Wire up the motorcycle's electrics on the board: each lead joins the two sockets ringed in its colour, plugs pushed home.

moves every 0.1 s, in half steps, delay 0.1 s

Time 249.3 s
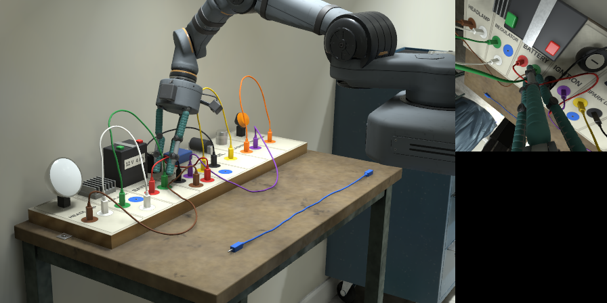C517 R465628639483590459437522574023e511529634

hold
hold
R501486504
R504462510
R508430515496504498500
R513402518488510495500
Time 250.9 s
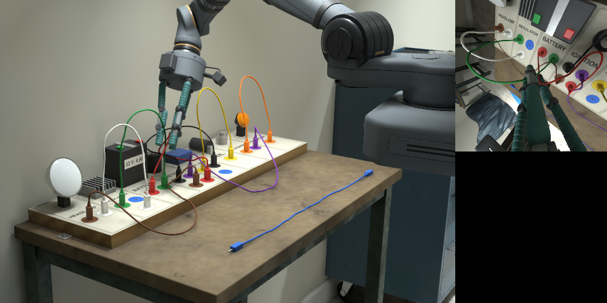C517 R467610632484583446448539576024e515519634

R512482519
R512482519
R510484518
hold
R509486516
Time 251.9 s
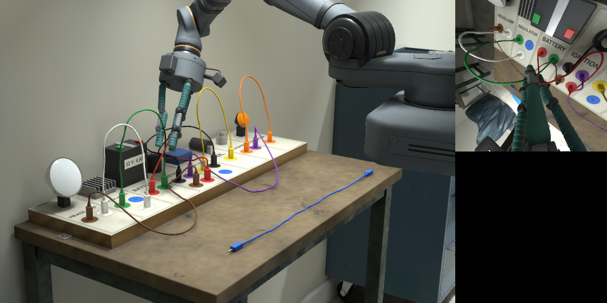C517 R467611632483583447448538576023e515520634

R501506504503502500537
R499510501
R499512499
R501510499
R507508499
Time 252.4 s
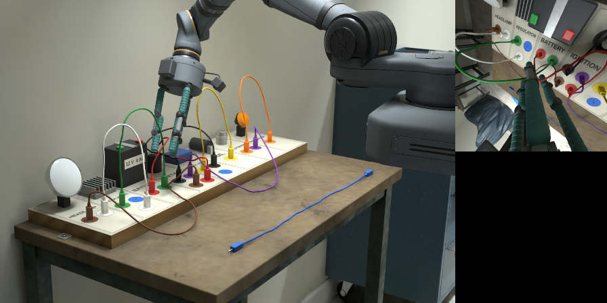C517 R467614632483583448448538577042e514521634

R508506500
R508504500
hold
hold
hold
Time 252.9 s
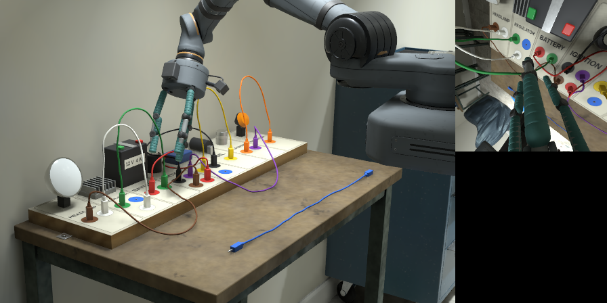C517 R468615631482583448449537577060e514521634

hold
R502484509
R506468519
R510456529
R511454530
R507460526
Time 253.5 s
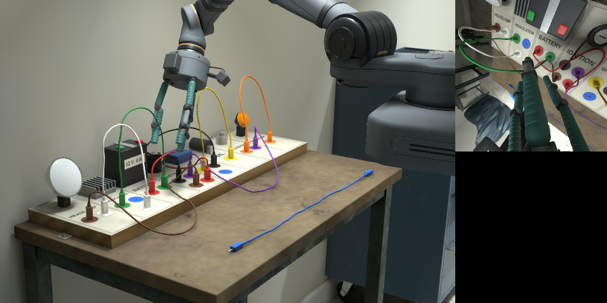C517 R469609635482584448449537577060e516518635

R506472519
R502484509
hold
hold
hold
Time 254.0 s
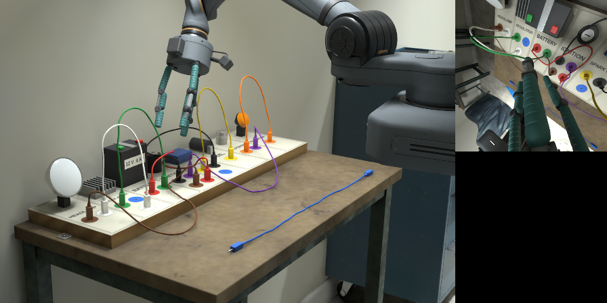C517 R471602639483584448449537577060e518516637

hold
hold
R500502500
hold
hold
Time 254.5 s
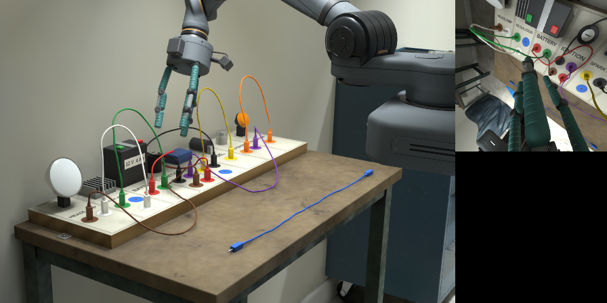C517 R471603639483583448449537577060e518516638

hold
R511478498500500500463
R526460490499502499500
R553470463490512495500
R575494433479522492500
R582510421472532487500e542474481
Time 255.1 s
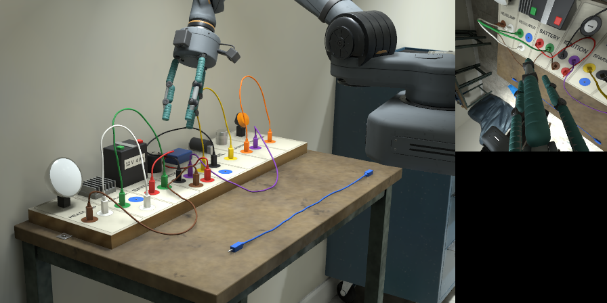C517 R477598636482582446452540578050e522509635

R581518420467536484500
R577524421467536484500
R575528425467536484500
R572534425467536484500
R568540423467536484500
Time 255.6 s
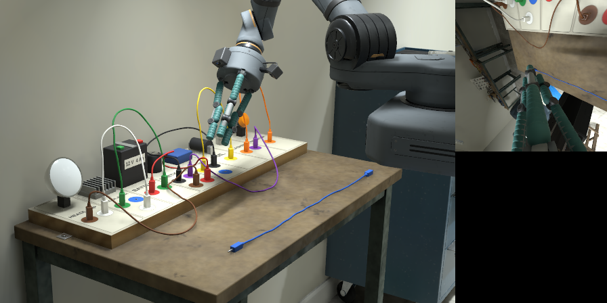C517 R498603615470568433483565574023e534505633

R564550424467536484500
R557560425467536484500
R542570430467534484500
R531578435470532484500
R513582443478524487500
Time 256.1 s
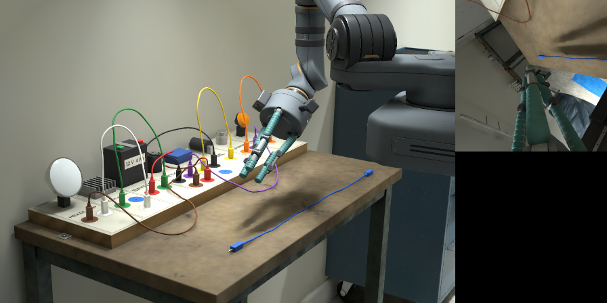C517 R513618595453551427515585550023e548522646

R500576452489514491500
R491564463498506494500
R489548475
R494526490
R499508499501500499500
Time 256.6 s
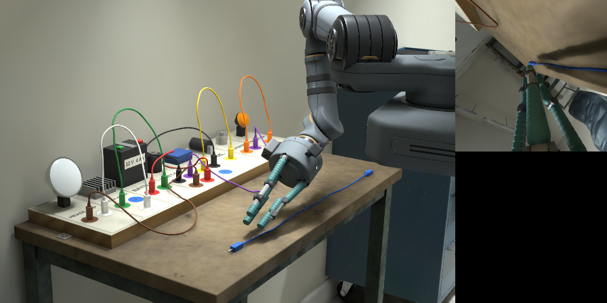C517 R513636583447545428526589536023e551546649

hold
hold
R490500485
R481502469
R477506459
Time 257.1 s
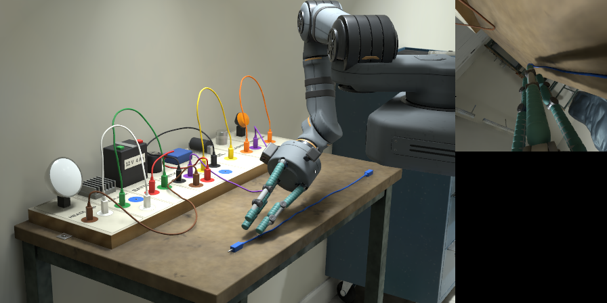C517 R512637582447546429527589537023e549546647

R477510459
R481514469
R486518481
R494516490
R496510496500502500477
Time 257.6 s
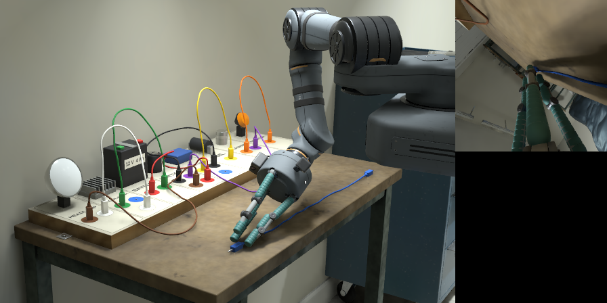C517 R507640573447546428527589537023e541550640

R499506499
R497506497501500499500
hold
hold
hold
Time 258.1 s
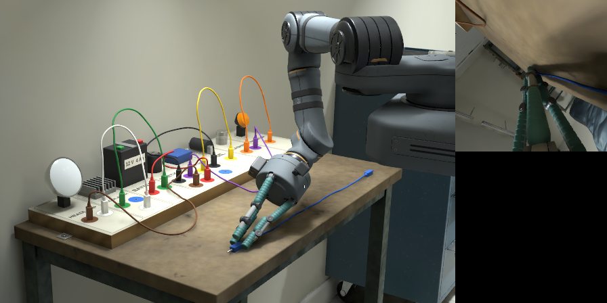C517 R506642572447546429527589537015e541551640

hold
hold
hold
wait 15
R499476501
R497450505503498495500
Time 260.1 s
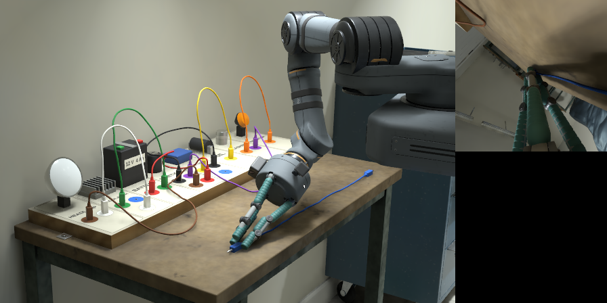C517 R506641572447546429527589537014e541551639

R489430512511492482500
R478422517519484473500
R463422525525478467500
R453428531530474468500
R447440539533470471500
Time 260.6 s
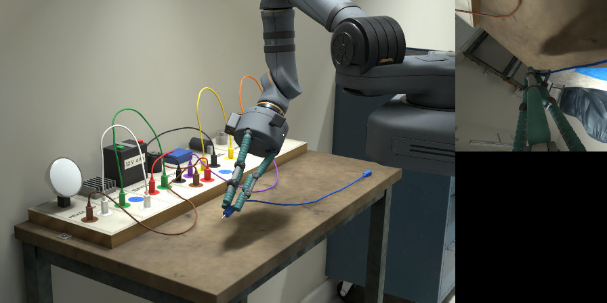C517 R500622577468567433539574555014e528518626

R444450545536468474500
R441464548538468480500
R436476549542468484500
R435486547546468488500
R438490542547468493500
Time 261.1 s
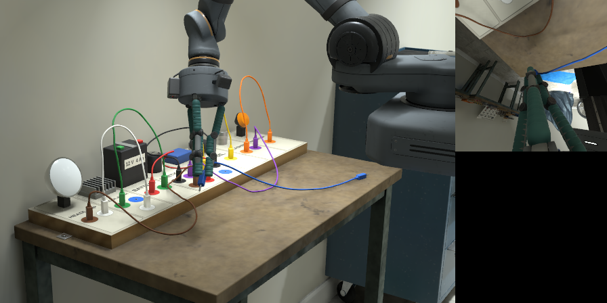C517 R485611589501590457530540586014e516499603

R443494538548468497500
R445496538551470500500
R449498532554472503500
R452500530553474506500
R455502527555474507500
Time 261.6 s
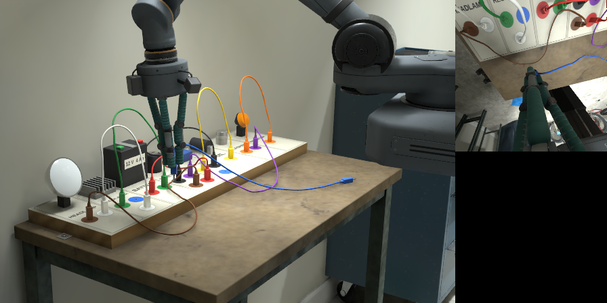C517 R470610598509600503505497600014e509499586

R456504529555478510500e489520419
R448508538549482510500
R439514549542486508500
R439526555527492506500
R450538550
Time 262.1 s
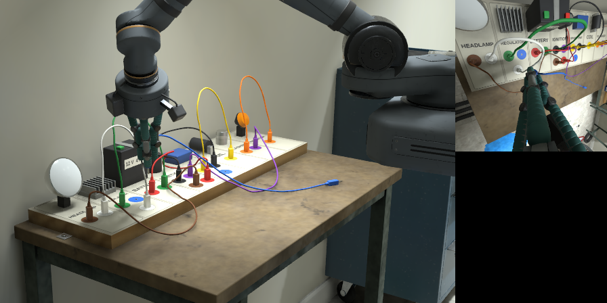C517 R457612608498590544492456590014e504507570

R473542532
R489538515
R500522503
hold
hold
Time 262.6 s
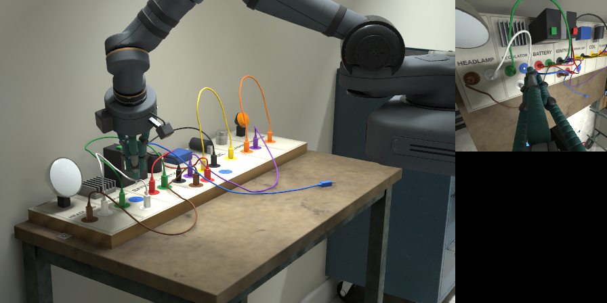C517 R451620613497589546491454588014e498516573

R501502501
hold
hold
hold
hold
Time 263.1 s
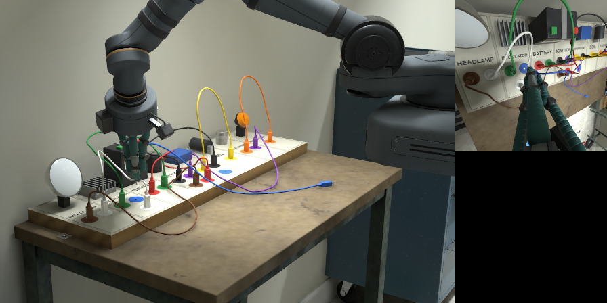C517 R451620613497589546492454589014e498516573

hold
hold
hold
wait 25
R507502507501500499500
R513506512
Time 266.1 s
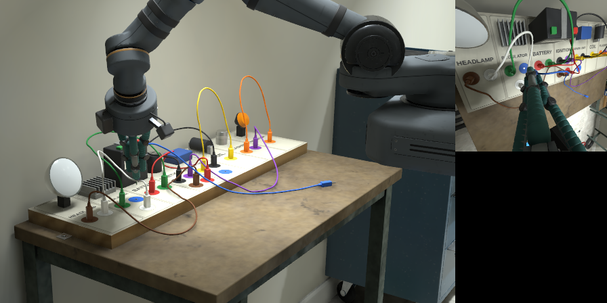C517 R451620613497589546491454589014e498516573

R513514512
R508520506
R504528502
R501530501
R500524500
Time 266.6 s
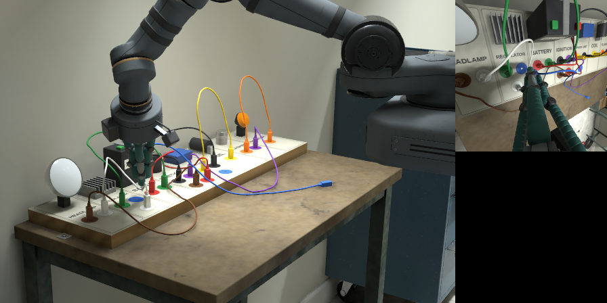C517 R454625615498589546491454588014e497518574

R499516499
R495508497
R491502492
R489500491
R489500491
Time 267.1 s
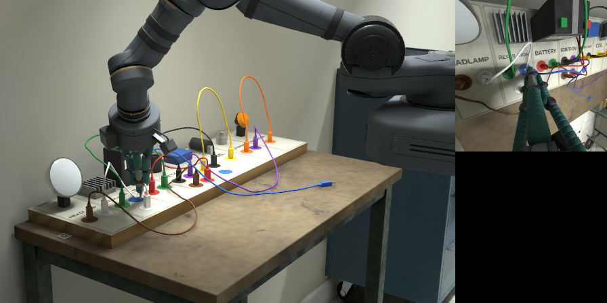C517 R453628614498589546491454588014e496521574

R492500494
R495502497
R497504500
R499506499
R500510500
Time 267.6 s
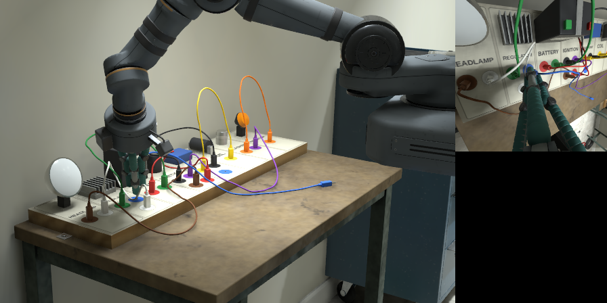C517 R451628613498589546491454588014e495522573

R500514500
hold
R503506500
hold
hold
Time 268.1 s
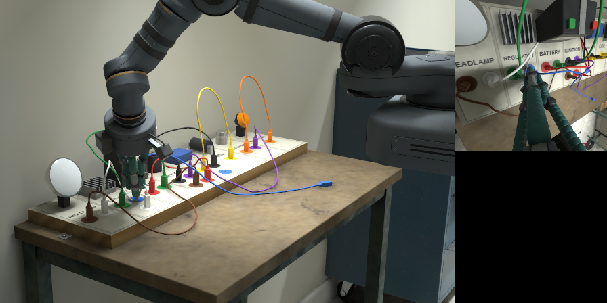C517 R451630613497589546491454588014e494524573

hold
hold
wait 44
R501506499501500499500
R501506499501500499510
R501504499500500497507
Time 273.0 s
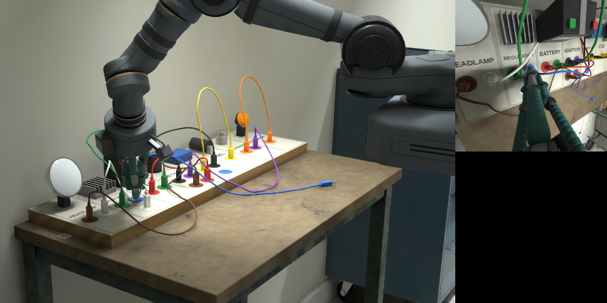C517 R451630613497588547491453588014e494524573

hold
hold
hold
R500498500
hold
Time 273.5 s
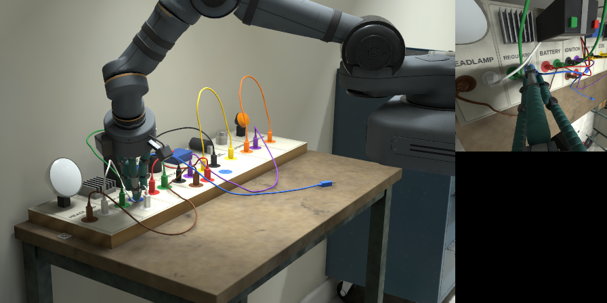C517 R451630613498588547491453588021e494525573

R500492503
R500486506
R501484510499500501500
R499488511
R500492508
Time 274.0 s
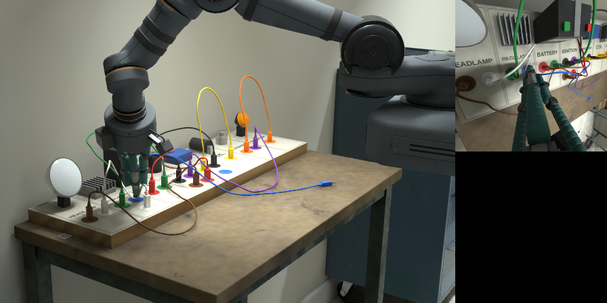C517 R451627614498589546491454588021e495522573

hold
hold
hold
R499510493
R498516486501500501500
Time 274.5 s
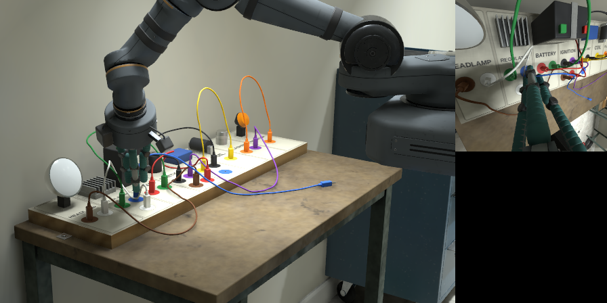C517 R451627615498589546491454588021e495522574

R498516486
R500512494
hold
hold
hold
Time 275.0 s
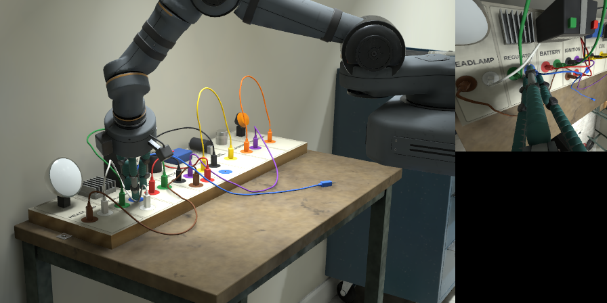C517 R451630613497588547491453588021e494524573

R500500500500500500479
hold
hold
hold
hold
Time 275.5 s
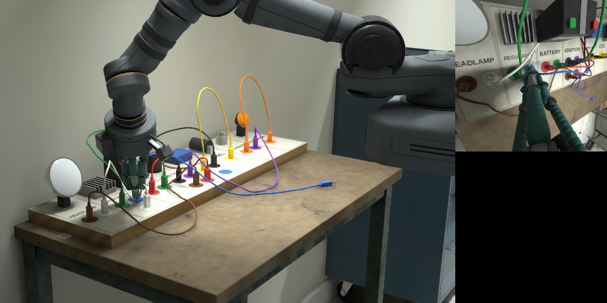C517 R451630613497588547491453588015e494524573

hold
hold
hold
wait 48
R499498499
R499494499
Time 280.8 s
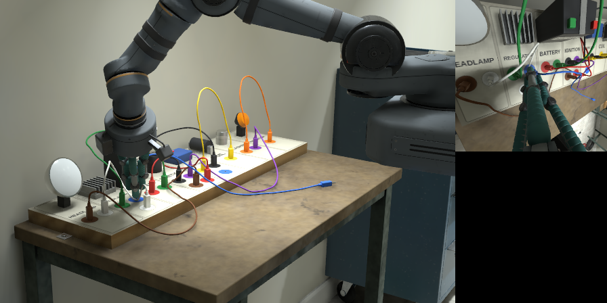C517 R451630613497588547491453588014e494524573

R499488499
R500482500
R500474500
R501470499
R501466499
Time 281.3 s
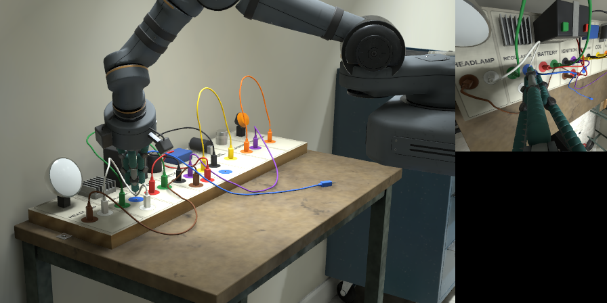C517 R451626613497588547491453588014e495521573

R500462500
R500462500
R501464501
R499470501
R500480500
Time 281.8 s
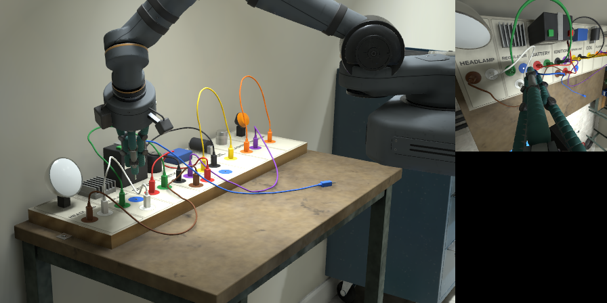C517 R451616613497588547491453588014e498515572

R500488500
hold
hold
hold
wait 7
R496512496
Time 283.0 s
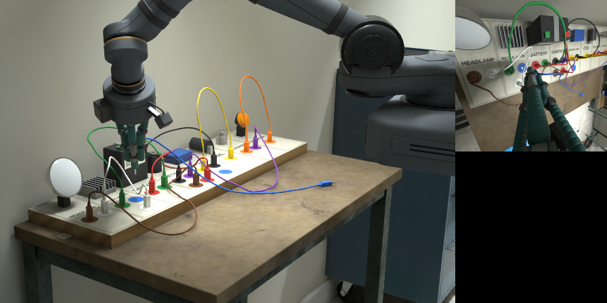C517 R451614613497588547491453588014e499513572

R493526493
R492536491
R492538491
R495536494
R499534499
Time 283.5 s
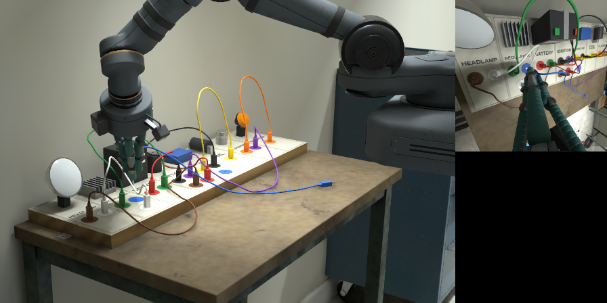C517 R449621611498588547491453588014e496518572

R500528500
R501522501500500500500
R503514503
R505508506
R511502509
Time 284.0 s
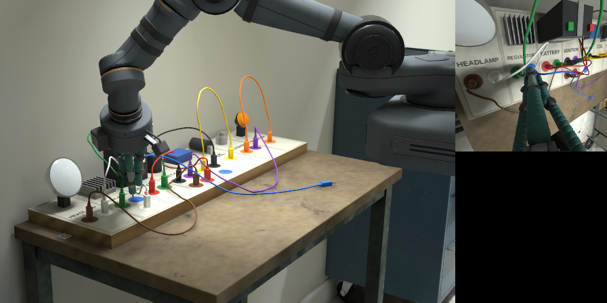C517 R449628611497588547491453588014e494523572

R516500512
R520498517
R522500518
R520500517
R519500515
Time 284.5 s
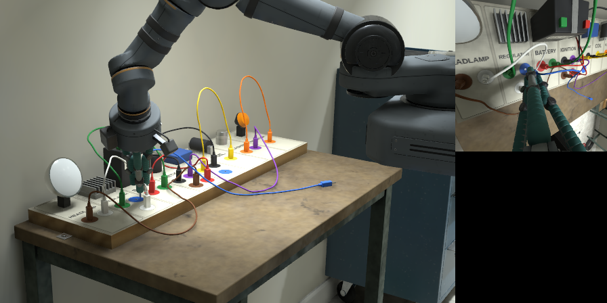C517 R454628615497588547491453588014e496520574

R504500504
R488498492
R478498485
R480500483
R485500489
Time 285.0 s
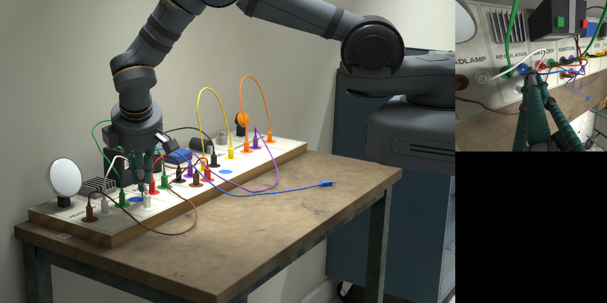C517 R453628615498588547491453588014e496521574

R491498492
R495498497
R499500499
hold
hold
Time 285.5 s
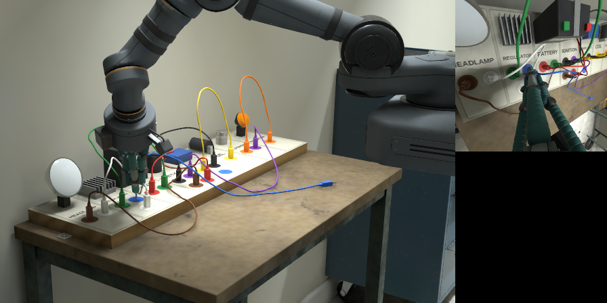C517 R451627613497588547491453588014e495522573

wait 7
R505502503
R514502506
R522502510
R526500514
R527498516499500499500
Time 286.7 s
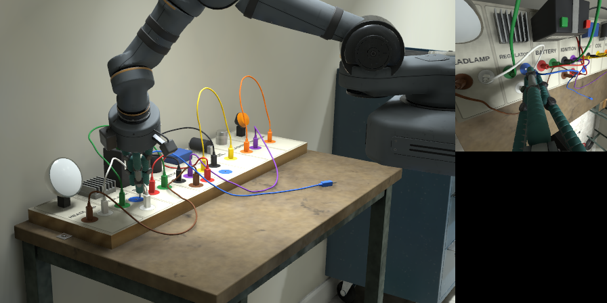C517 R454628614497588547491453588014e496520573

R528500513499500499500
R521500511
R517500507
R508500503
R499500499
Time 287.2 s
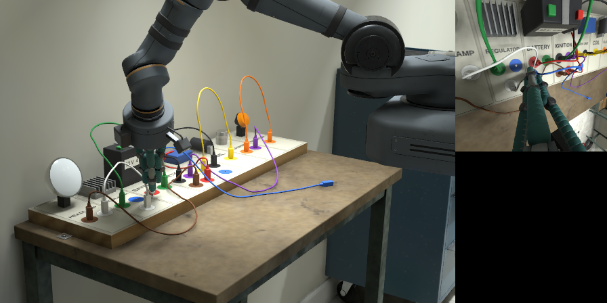C517 R460628617497589546491454588014e498517576

R486500494
R474500489
R467498484
R466498482
R471498486
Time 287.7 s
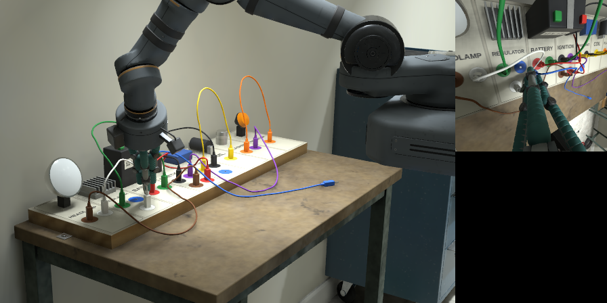C517 R455628615498588547491453588014e496519574

R481500490
R490500495
R496500498
hold
hold
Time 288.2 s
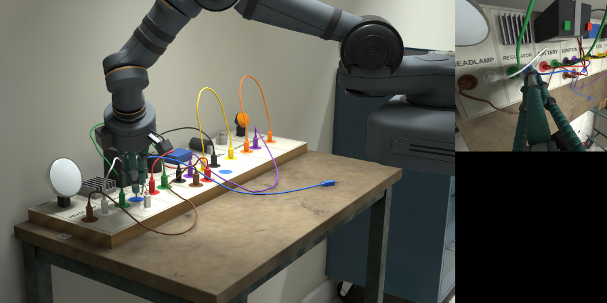C517 R451627613498588547491453588014e495522573

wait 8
R501502501
hold
R501504501
R500508500
R500512500
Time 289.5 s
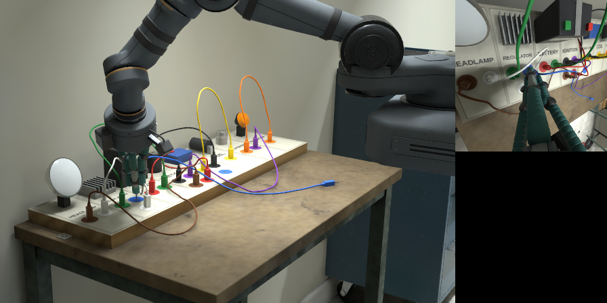C517 R451628613498589546491454588014e495522573

R500512500
hold
R501504499500500500500
hold
hold
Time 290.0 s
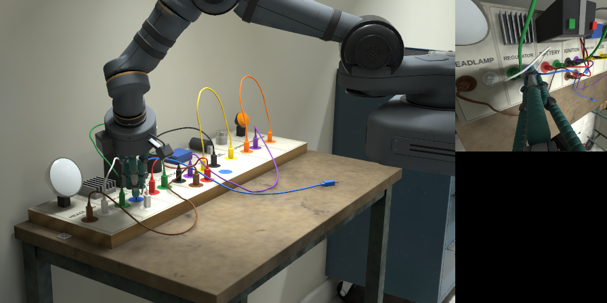C517 R451630613497588547491453588014e494523573

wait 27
R500508500
R500514500499502499500
R500518500
R501522501
R501522501
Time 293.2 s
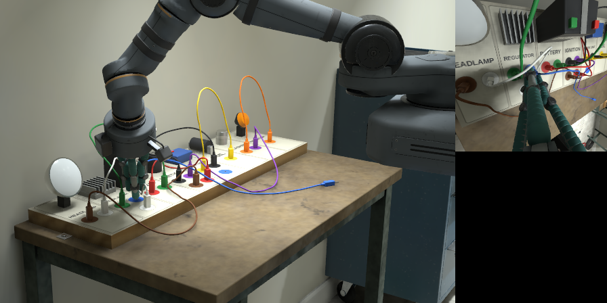C517 R451631613498588547491453588014e493525573

R501520501
R501522501
R501520501
R501510501
R501500499497500497510
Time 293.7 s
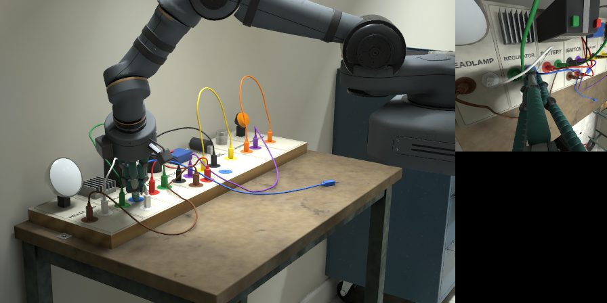C517 R451632613497588548492452587014e493526573

R501498499497500497509
R500498500
hold
hold
hold
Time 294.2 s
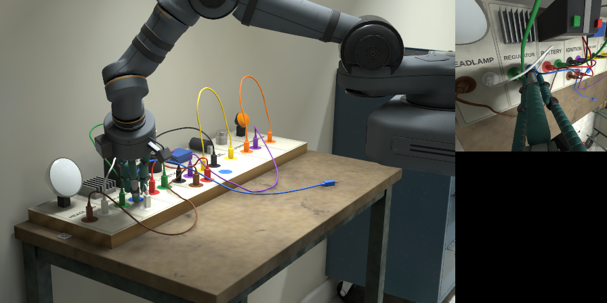C517 R451632613498588547491453588023e493525573

R500474494
R501442486
R504408478500502497500
R513392478502504490500e528448478
R533392489502508482500
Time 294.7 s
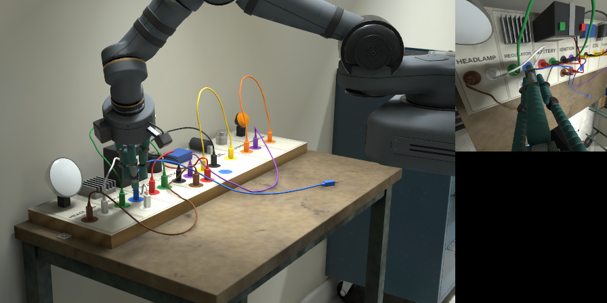C517 R451620610499588547491454588023e496517572

R559406503503512473500
R586438530503514470500
R605470549505516469500
R617492559503516468500
R614504559503516468500
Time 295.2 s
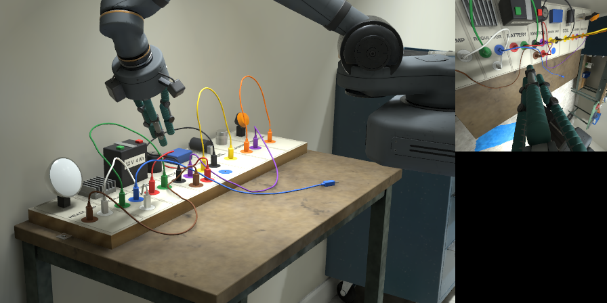C517 R469600614522585547490454588023e502507573

R614516562505516466500
R613524560506514468500
R611530559505514469500
R609536559503514470500
R603542558503516470500
